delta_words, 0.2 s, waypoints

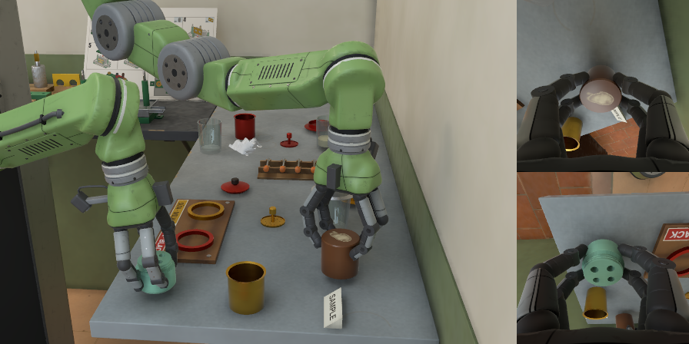R -156 466 774, 18 98 -1, 10 0 100, 38, tips 19 -27 146, 18 28 146, -18 28 146, -18 -28 146. L 125 442 814, 0 100 0, 81 0 -58, 30, tips 19 20 145, 18 -26 146, -18 -33 146, -18 28 146. Base. Camera 504, 0 37 93, 100 1 0

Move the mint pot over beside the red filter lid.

R up 42 cw 1 close 15t499518494i500474491m500474491r500526491 L left 50 up 60 close 14t500477490i500540481m500538486r500457480 B500500500
